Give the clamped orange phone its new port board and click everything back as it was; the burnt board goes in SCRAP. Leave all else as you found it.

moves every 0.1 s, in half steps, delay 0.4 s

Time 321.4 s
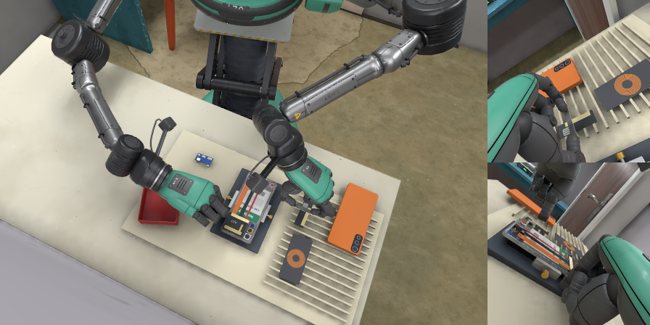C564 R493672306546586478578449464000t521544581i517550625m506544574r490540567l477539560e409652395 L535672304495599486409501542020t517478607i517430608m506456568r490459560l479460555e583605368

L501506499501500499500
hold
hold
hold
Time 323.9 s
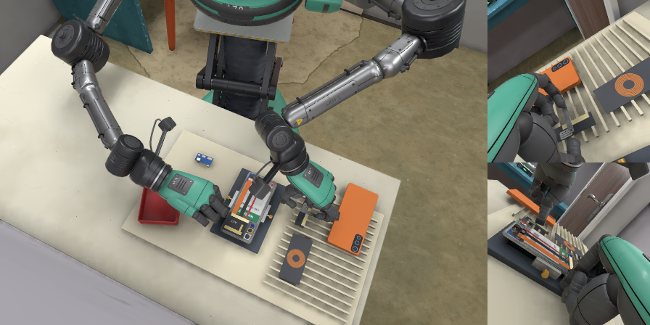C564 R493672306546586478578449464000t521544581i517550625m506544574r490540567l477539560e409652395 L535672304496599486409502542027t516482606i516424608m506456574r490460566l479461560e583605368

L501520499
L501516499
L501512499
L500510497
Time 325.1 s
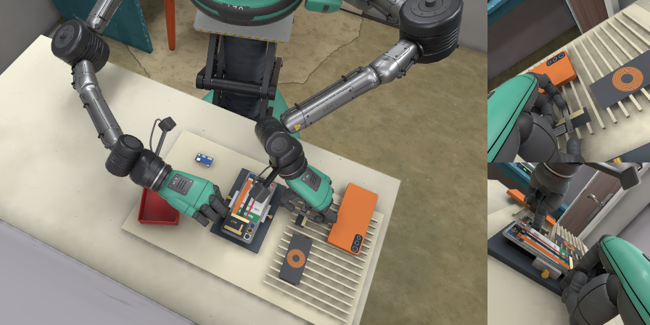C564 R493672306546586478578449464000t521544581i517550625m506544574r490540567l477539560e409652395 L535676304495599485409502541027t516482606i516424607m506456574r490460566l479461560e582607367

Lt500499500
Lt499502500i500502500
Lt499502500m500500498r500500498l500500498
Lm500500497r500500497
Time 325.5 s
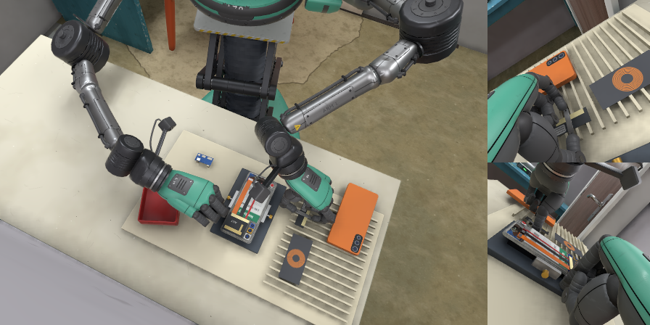C564 R493672306546586478578449464000t521544581i517550625m506544574r490540567l477539560e409652395 L535676304495599485409502541020t517478606i517429607m506456574r490460566l479461560e582607367

Lt500498499i500503499m500500497r500500497l501500497
Lm500500497r500500497l501499498
Lr500499498l500499498
L501500499t500499500m500500498r500499498
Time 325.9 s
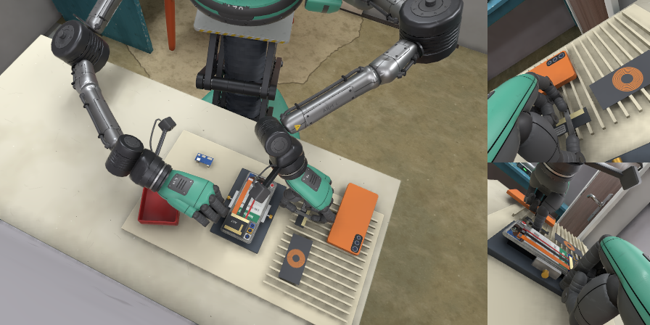C564 R493672306546586478578449464000t521544581i517550625m506544574r490540567l477539560e409652395 L535676304495599485409502541021t516479606i517431607m506456572r490460564l478461558e582607367

L501498499
hold
L500498497
hold
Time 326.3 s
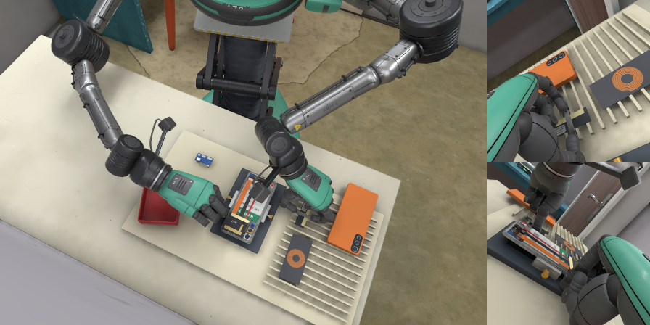C564 R493672306546586478578449464000t521544581i517550625m506544574r490540567l477539560e409652395 L535676304495599485409502541020t516478606i517430607m506456569r490459561l478460555e582607367

hold
hold
L500486500e500488503
L499472501500502500500e501480507
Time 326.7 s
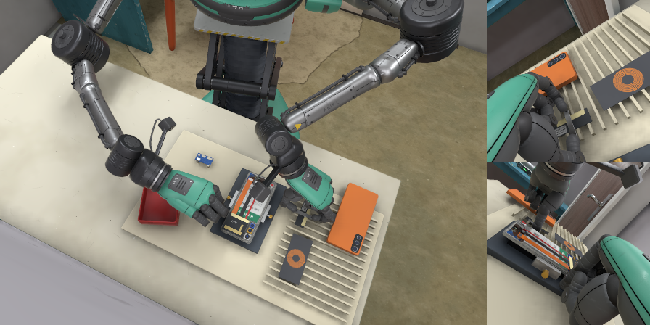C564 R493672306546586478578449464000t521544581i517550625m506544574r490540567l477539560e409652395 L535676304495599485409502541020t516478607i517430607m506456568r490459561l478460555e582607367

L494470508500512500500
L488476517500524500500
L483488525501542499500
L478494529501558499500
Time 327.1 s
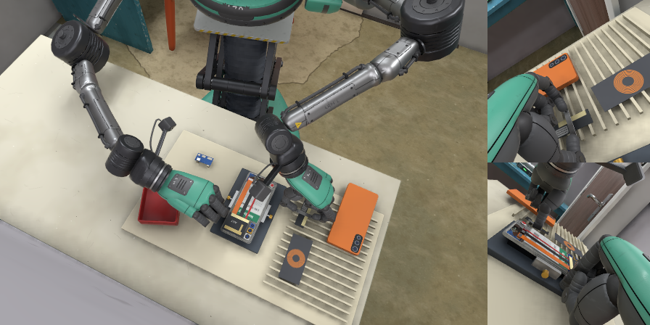C564 R493672306546586478578449464000t521544581i517550625m506544574r490540567l477539560e409652395 L535673304495599485409502541020t516478607i517430607m506456568r490459561l478460555e582605368

L475500535500568500500e552496530
L473500538500572500500
L476502532500564500500
L483504522500552500500
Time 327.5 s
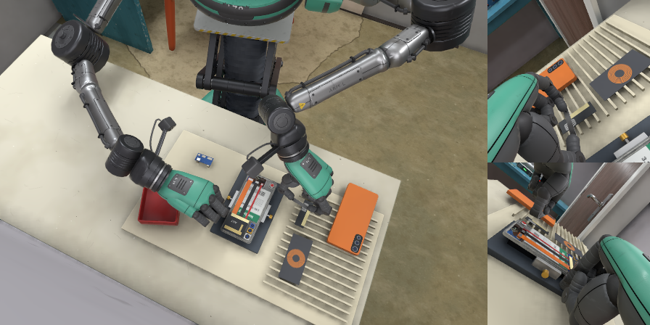C564 R493672306546586478578449464000t521544581i517550625m506544574r490540567l477539560e409652395 L531669309492599487424503565020t516478607i517430607m506456568r490459561l478460555e589603371

L488510517500532500500
L491516514501514501500
L494514508501504501500
hold
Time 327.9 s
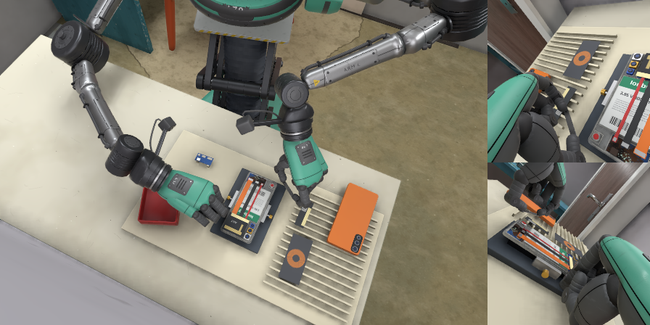C564 R493673306546586478578449464000t521544581i517550625m506544574r490540567l477539560e409652395 L526669316488599491460503592020t516478607i517430607m506456568r490459561l478460555e599604377

Ri499506501 L500502497
hold
hold
hold
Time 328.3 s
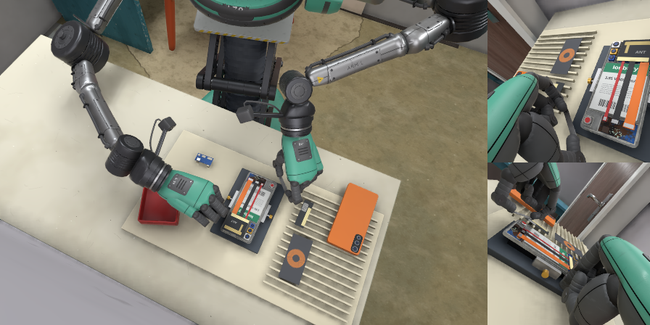C564 R493673306546586478578449464000t521544581i517550625m506544574r490540567l477539560e409652395 L525671318487599492466503594020t516478607i517430607m506456568r490459561l478460555e600606378

L500512497
L500524497503498500500e494502494
L501524499e492500494
L501518499500498500500
L500514497
L500514497
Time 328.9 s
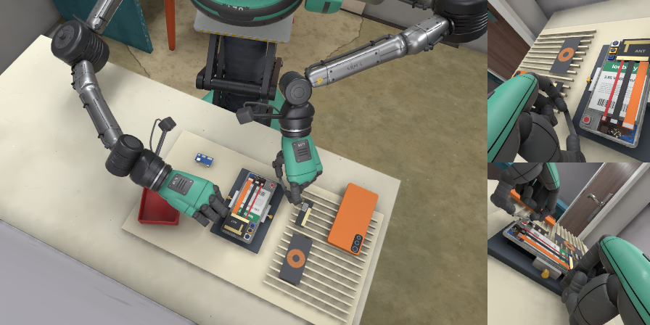C564 R493672306546586478578449464000t521544581i517550625m506544574r490540567l477539560e409652395 L525674318487599493466502594020t516478607i517430607m506456568r490459561l478460555e599606377

hold
L501508499
hold
hold
